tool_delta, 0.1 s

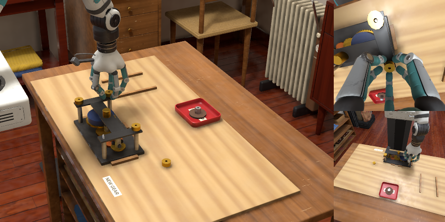R -172 881 1526, 0 100 -1, 65 0 76, 34, tips 0 -25 146, 24 -8 147, 15 21 147, -15 20 147, -24 -8 146. Base. Camera 1748, 1 53 85, 100 -1 0

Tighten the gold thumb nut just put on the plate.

R500500500500500447501t500500500i500500500m500500500r500501500l500500500 B500500500
